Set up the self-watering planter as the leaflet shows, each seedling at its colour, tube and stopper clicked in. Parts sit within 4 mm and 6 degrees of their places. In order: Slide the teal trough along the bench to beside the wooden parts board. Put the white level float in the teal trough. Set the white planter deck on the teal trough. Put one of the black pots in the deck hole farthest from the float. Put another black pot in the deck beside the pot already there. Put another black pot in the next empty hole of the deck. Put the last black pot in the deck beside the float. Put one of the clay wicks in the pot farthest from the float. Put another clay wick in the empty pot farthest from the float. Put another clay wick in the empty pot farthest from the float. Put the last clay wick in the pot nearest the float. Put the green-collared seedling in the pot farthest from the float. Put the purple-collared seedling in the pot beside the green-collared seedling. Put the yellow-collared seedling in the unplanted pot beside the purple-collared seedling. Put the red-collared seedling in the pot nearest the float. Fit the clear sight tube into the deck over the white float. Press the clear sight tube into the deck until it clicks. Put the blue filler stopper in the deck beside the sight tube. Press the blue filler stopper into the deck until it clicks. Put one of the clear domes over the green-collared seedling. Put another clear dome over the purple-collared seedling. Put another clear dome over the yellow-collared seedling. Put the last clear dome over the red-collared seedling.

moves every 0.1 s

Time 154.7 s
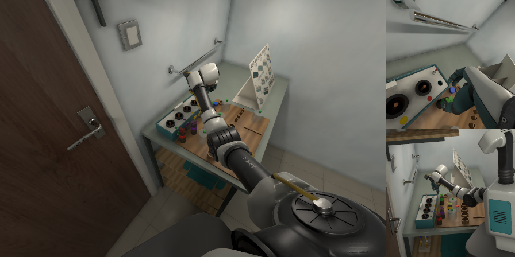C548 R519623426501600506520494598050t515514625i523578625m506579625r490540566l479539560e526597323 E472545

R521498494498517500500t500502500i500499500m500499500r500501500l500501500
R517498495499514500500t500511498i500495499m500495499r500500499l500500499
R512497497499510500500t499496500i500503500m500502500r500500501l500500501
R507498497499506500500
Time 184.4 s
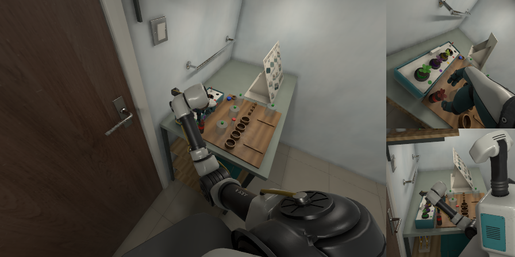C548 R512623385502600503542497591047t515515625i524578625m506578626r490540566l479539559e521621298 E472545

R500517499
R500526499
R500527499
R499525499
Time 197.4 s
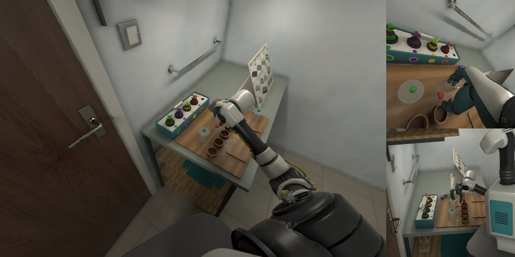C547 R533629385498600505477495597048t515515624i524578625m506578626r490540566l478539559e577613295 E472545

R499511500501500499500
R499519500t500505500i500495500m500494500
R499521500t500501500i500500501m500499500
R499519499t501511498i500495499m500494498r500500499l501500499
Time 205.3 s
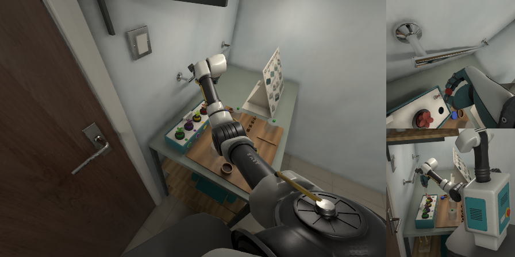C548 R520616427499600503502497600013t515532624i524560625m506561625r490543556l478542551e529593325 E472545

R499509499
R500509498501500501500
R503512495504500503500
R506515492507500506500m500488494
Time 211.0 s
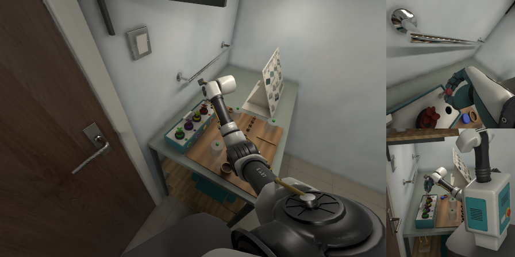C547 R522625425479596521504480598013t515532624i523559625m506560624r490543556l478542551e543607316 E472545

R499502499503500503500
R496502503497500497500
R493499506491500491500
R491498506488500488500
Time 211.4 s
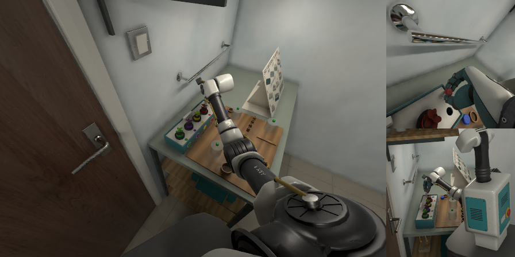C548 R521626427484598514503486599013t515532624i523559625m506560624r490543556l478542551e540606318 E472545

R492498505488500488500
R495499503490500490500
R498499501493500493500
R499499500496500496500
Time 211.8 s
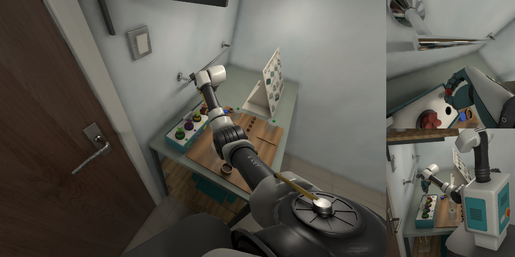C548 R520626428496600502502498600013t514532624i523559625m506560624r490543556l478542551e531596324 E472545

hold
hold
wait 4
R500500498t501511497i499496499m500494498
Rt500501500i500499500m500499500
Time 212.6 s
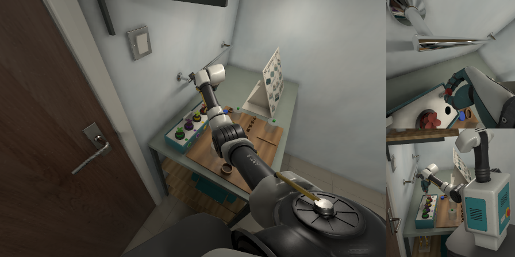C548 R520626428497600501502499600013t515532624i523559625m506560625r490543556l478542551e530595325 E472545

Rt500498500i500502500m500502500
R500499499t500496500i500504500m500504500
R500492499499500499500t500492499i500510500m500510500r500499502l500499501
R499484498498500499500t500492499i500510500m500510500r500497503l500500503
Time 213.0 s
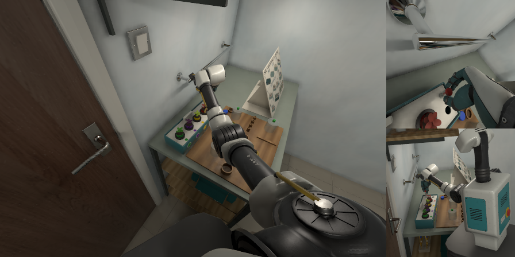C548 R520627428497600501502499600020t515528624i523563625m506563625r490543556l478542551e529595325 E472545

R499481494497500498500t500495500i500506500m500506500r500498506l500499504
R499486489497500498500r500499504
R499492485497500498500t500500501l501498505
R500496483497500499500r500500502l501498503
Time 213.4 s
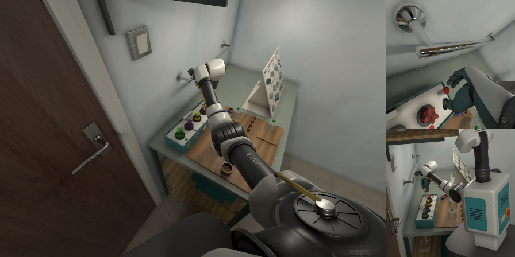C548 R520621424499600497502503600034t514522624i523570625m506571625r490540561l478540556e529594325 E472545

R500498487r500500502l501499503
Rr500500502
Rr500500502
Rr500500502l500500501
Rm501500501r500500502
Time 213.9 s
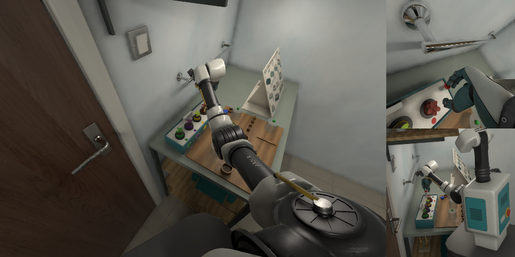C548 R520621422500600495502505600034t514522625i523570625m506571625r490540565l478539559e530596324 E472545

hold
hold
R499503499
R499507499
R499511499
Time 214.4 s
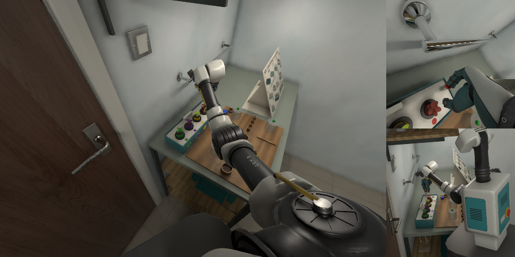C548 R520623422500600495502505600033t514522625i523570625m507570625r490540566l478539560e529596324 E472545

R499511498
R499514497i500501501
R500517497i501502501m500502501
R500517497i501503501m500502501
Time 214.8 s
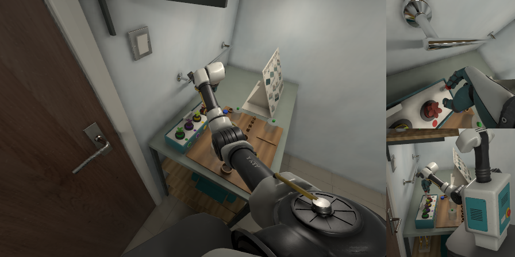C547 R519624423500600498502502600031t514522625i523568624m506568624r490540566l478539560e530597324 E472545

Ri501504502m500504502
R500517496496499499500
Ri501505502m499505502
Ri501506502
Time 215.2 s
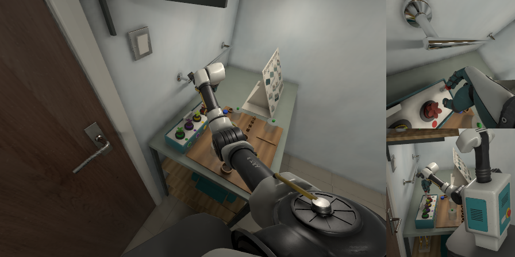C547 R520624424499600499502501600031t514522625i523568625m506569625r490540566l478539560e530597325 E472545

Rm499506502
Ri501507502
R499513497496500499500m500506502
R499506497497500499500i501508502m500506502
R499500498498500499500m500506502
R500494500500500499500i502508502m500506502
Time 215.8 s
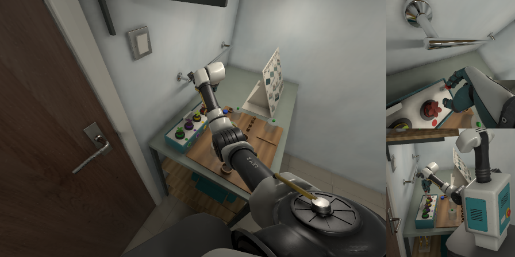C547 R520623423500600498502502600035t514522625i524571626m506572626r490540566l478539560e530598323 E472545

R500491506501500500500
R499492512503500500500i501503500m501502500
R499496512503500500500i499496499m500497499
R499504507503500499500i499495499m500495499
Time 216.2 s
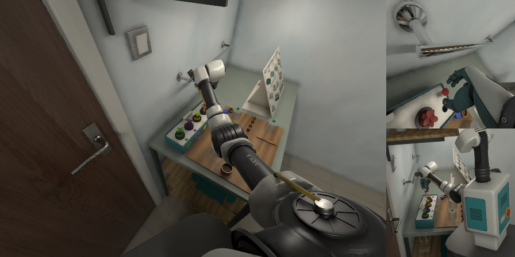C548 R520622427500600501502499600037t514522625i525574626m506574626r490540566l478539560e529595324 E472545

R500508502503500500500i499495499m500496499
R500511499503500500500
R500508498503500500500
R500504498
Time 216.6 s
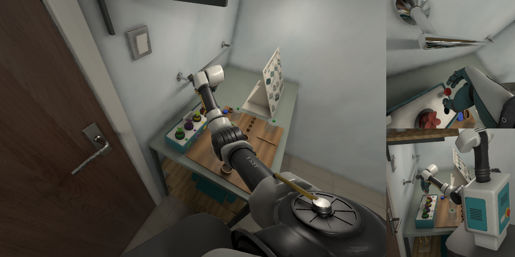C548 R520626427500600505502495600034t515522625i524571626m506571625r490540566l478539560e529597323 E472545

hold
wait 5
Rt500506500i500494500m500495500
R499497499
Rt500506500i500494500m500495500
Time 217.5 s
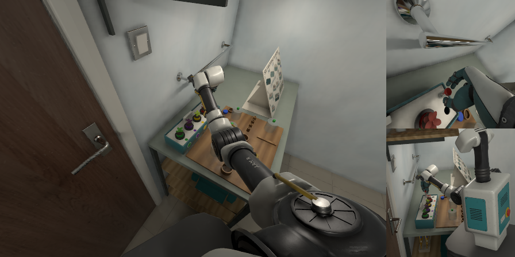C548 R520626427500600505502495600026t515526625i524566626m506567626r490540566l478539560e529597323 E472545

Rt500506500i500494500m500495500
Rt500505500i500494500m500495500
Ri500494500m500495500
Rt500500499i500497500m500494500
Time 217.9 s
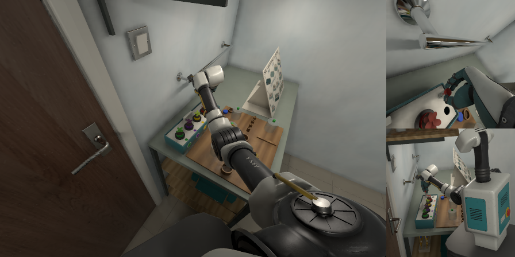C548 R520626427500600505502495600017t515530625i524561626m506562626r490540566l478539560e529597323 E472545

Ri499499499m500497500
Rt501512497i499494498m500497498r500500499l501500499
Rt502520495i498491497m500495497r500500497l501500497
R500497498t502520495m500494497
R500496498t502518495i498491497r500500497
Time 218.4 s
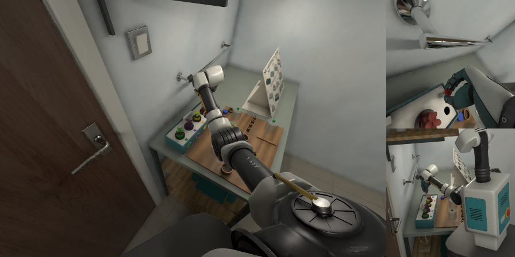C548 R520626427500600505502495600014t515532625i524560626m507561625r490540563l479539557e529597323 E472545

R500495499m499493497r500500497l501500497
R500494499
Rt502518494m499492496r500500497
Rt502519494i498490496r500501497l500500498
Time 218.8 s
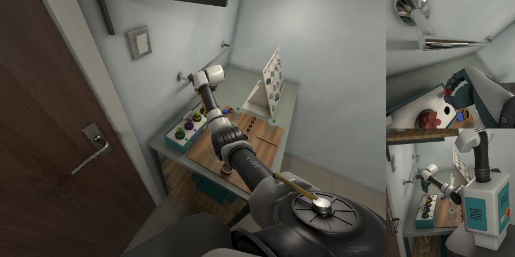C548 R520625427500600505502495600014t515532625i524560626m506561625r490540560l479539555e529597323 E472545

Rt502521493i498489496m500491496l500500498
Rt502523492i498488496m500490496r500501498l500501498
Rr500501498
Rl500501499
Rr499501499l500501499
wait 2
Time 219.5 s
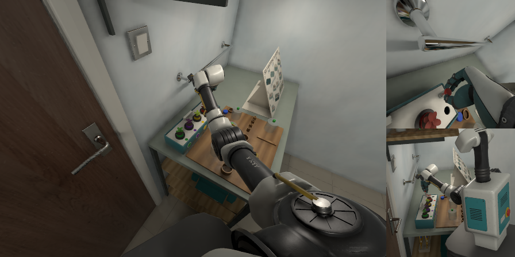C548 R520625427500600505502495600013t515532625i525559626m506560625r490542556l478541551e529597323 E472545

Rr500502499l500501499
R500498498
R500500498
R500501498
Rt502517495i498491497m500493497
hold
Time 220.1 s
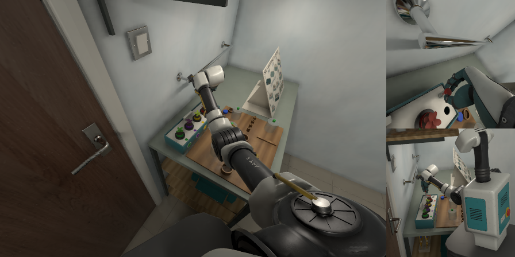C548 R520626427500600505502495600014t515532625i525559626m507560625r490543556l478542551e529597323 E472545

R499498498
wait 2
Rt501509498i499496499m499496499
R499497499t500499500i500499500m500499500
Rt500498500i500502500m500502500
R499496498t500496500i500504500m501504500
R500489498t500491499i500512499m500511499r500499502l500499501
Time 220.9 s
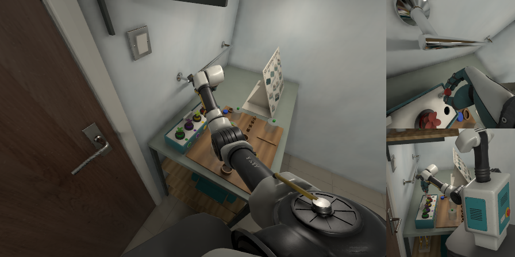C548 R520626427500600505502495600019t515529625i525562626m507563626r490543556l478542551e529597323 E472545

R502481498i499511499r500496504l501498505
R509478498500497500500t500496500i499507500m499506500r500499505l500499504
R517481496500494500500i499501500m500501500r500499503l501498504
R530488495499490500500r500501504l500499504
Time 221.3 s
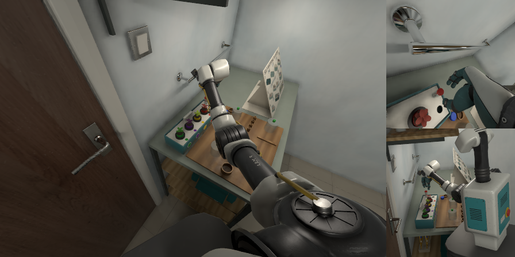C548 R524619427500600505496495600035t515522625i524571626m506571625r490541561l478540555e532596324 E472545

R540494493499486500500l501499504
R547497492499483500500r500501503
R548500491500483500500r500500502
R545503492500484500500l500500501
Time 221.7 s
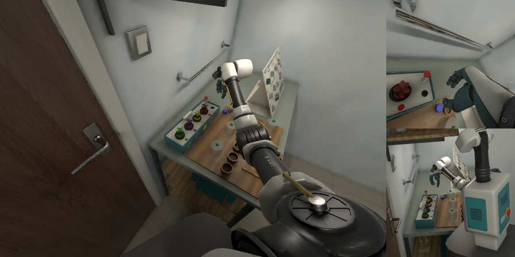C548 R542619425500600504475496597034t515522625i524571625m507571625r490541564l479539559e549596323 E472545

R537510493500487500500r500499501
R525521495499491500500r500499501
R513530497499495500500
R504530498
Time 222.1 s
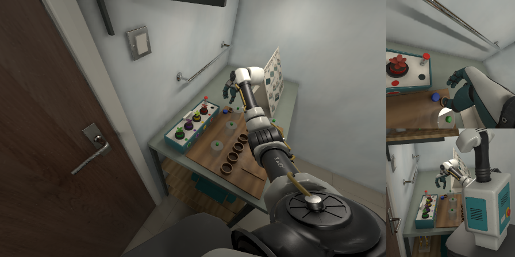C548 R551628423499600503464497593034t515522625i524571625m507571625r490540565l479539559e558595322 E472545

R500522498r500500501
R500511498
hold
hold
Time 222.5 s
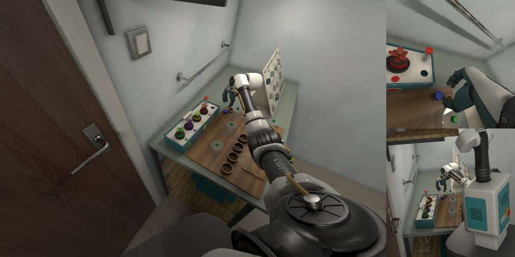C548 R551633423499600503464497593034t515522625i524571625m507571625r490540566l479539559e558597321 E472545

hold
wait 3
R499506499t500497499i500503500m500503500
R498515499
R498525499i500503500
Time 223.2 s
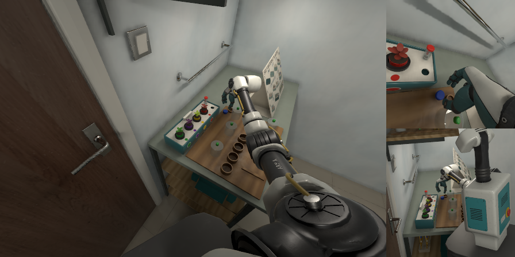C548 R551637424499600503464497593039t515520624i524573625m507574625r490540566l479539559e557597321 E472545

R499528499
R499526499
R499519499
R500510499
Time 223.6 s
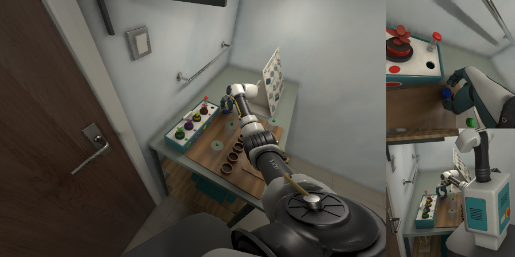C548 R551647424499600503464497593040t514519624i524574625m507574625r490540566l479539559e555598321 E472545

hold
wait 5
R499498497t501505500i500495500m500495500
R499499496
Ri500495500m500495500
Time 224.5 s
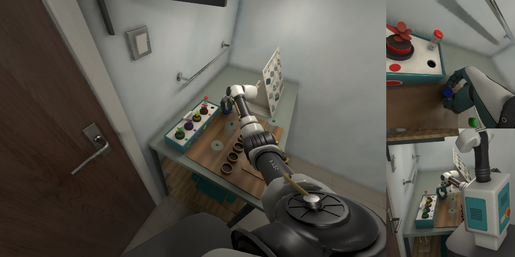C548 R551648424499600503464497593033t515523624i524571625m507571625r490540566l479539559e555599320 E472545

Rt500503500i500495500m500495500
Rt500503500i500495500m500495500
Ri500495500m500495500
Rt500498500i500494500m500498500
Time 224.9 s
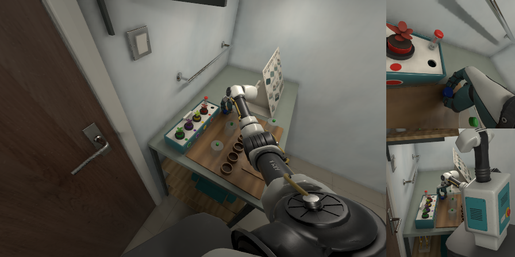C548 R551648423499600503464497593026t515525624i524565626m507566626r490540566l479539559e555599320 E472545

R499496498t500503499i500498499
R499488498t501510498i499497498m499496498r500500498l500500498
R500478498t501517496i499495498m499493497r500500497l501500497
R500463498t501512498i499496499m499495498
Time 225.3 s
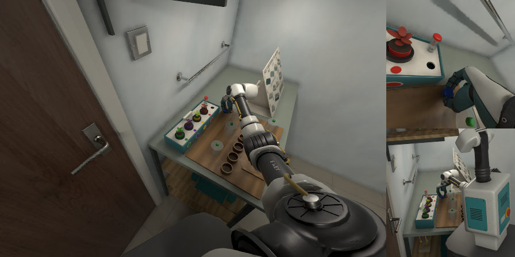C548 R550644423499600503464497593024t515526624i524564625m506564625r490540565l479539558e556599320 E472545

R499453499i499494499m500495498r500500497l501501497
R492449501500502501500t501511498r500500497
R484453503500504501500t501512497m500494498l500500498
R472466506499508500500r500500497l500500498
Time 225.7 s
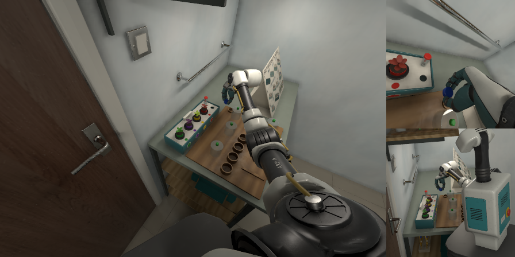C548 R548627424498600503467497594023t515526624i524564625m506564625r490540561l479540555e556595322 E472545

R465479509500511500500l500500498
R465490509500511500500t501514497i499493498r500501497l500501498
R474495506500508500500l500501498
R486497502500505500500m500493498r500501498
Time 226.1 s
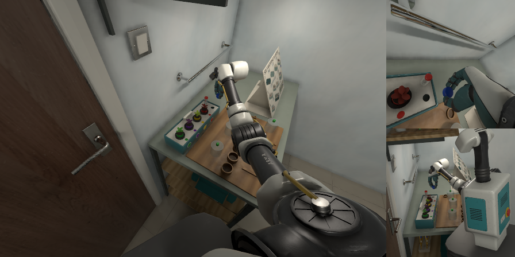C548 R536622428499600503479497598023t515527624i524564625m506565625r490541558l479541552e544593325 E472545

Rt501514496m500493497l500501499
R500498499
Rt501515496i499492498r499501499l500501499
hold
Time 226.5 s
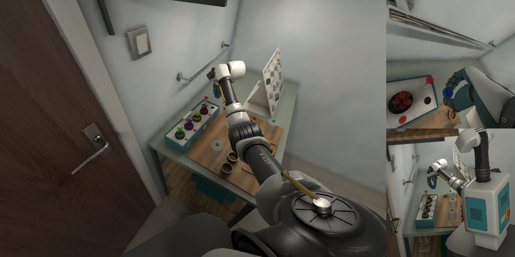C548 R535622428499600503481497598023t515527624i524564625m506564625r490542557l478542551e542593326 E472545

Rr499501499
Rm500492497r500501499
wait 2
B498498502
B492494507
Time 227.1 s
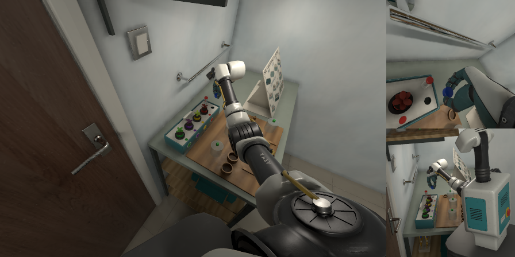C548 R535622428499600503481497598023t515527624i524564626m507564625r490543556l478542551e543593325 E472545

B484487515
B477480523
B471475529
B467473532
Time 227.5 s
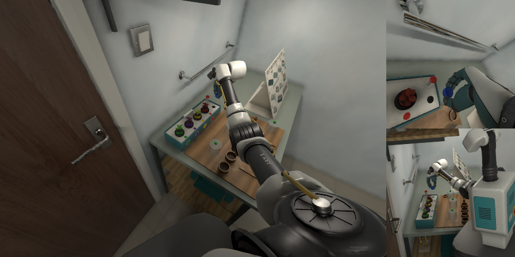C548 R536622428499600503481497598023t515527624i524564626m507564625r490543556l478542551e544594325 E472545

B466472534
B467472533
B472476528
B478481522
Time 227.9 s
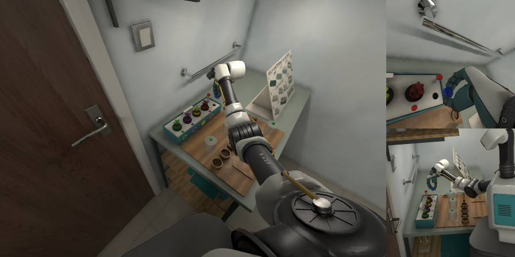C547 R534622428499600503481497598023t515527624i524564626m507564625r490543556l478542551e542593326 E472545

B486488514
B493494507
hold
hold
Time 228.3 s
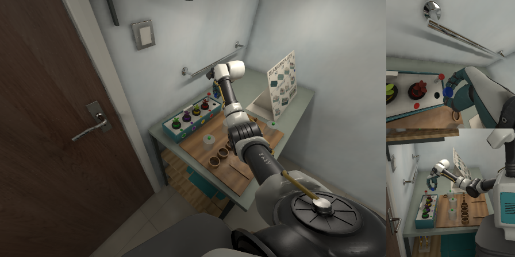C548 R534622428499600503481497598023t515527624i524564626m507564625r490543556l478542551e541593326 E472545

hold
hold
hold
hold
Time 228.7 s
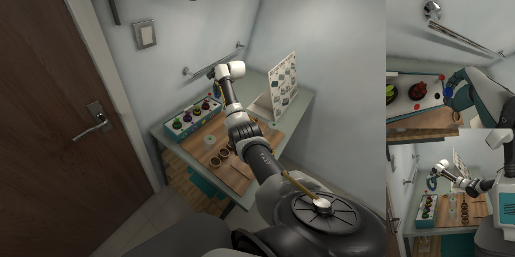C548 R535622428499600503481497598023t515527624i524564626m507564625r490543556l478542551e543593326 E472545

hold
hold
Rt501516496m499493498
hold
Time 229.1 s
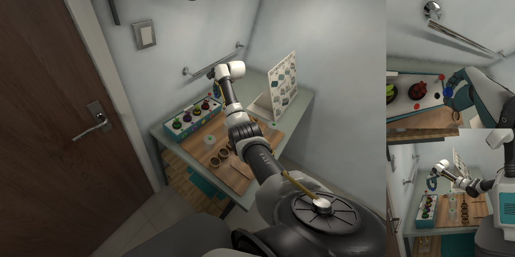C548 R535622428499600503481497598023t515527624i524564626m507564625r490543556l478542551e542593326 E472545

hold
R499505498
R498513498
R496520498
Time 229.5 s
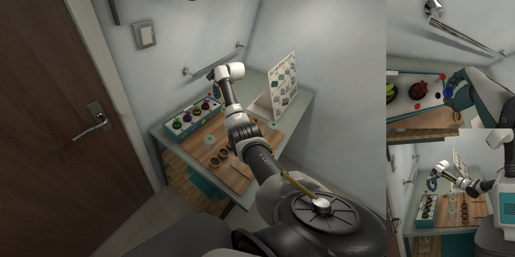C548 R534625428499600503481497598023t515527624i524564626m506565626r490543556l478542551e542594325 E472545

R496518499
R497515499
R499510499
R500508498
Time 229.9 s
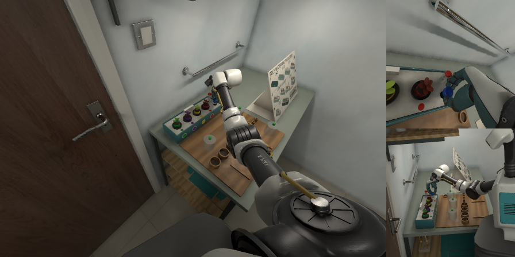C548 R534631428499600503481497598023t515527624i524564626m506565626r490543556l478542551e541596324 E472545

R500507498
R499507498
R499507498
R499504498
